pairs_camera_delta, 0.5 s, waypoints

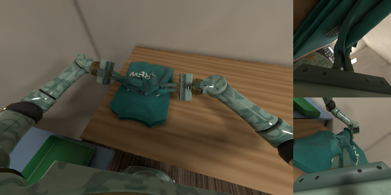R 72 -46 453, -97 -1 26, -5 -97 -25, 7. L -107 -85 478, 93 37 -2, 34 -88 -31, 8. Base. Head 9 54. Camera 448, 0 -58 -81

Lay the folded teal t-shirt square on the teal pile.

R: position x=-6 y=+28 z=+1 rotation rx=+6.3 ry=+2.5 rz=-8.1 grip=-2 | L: position x=-5 y=+28 z=+1 rotation rx=+9.0 ry=+0.7 rz=+5.7 grip=-2 | base forward=+0 left=+0 turn_left=+0.0
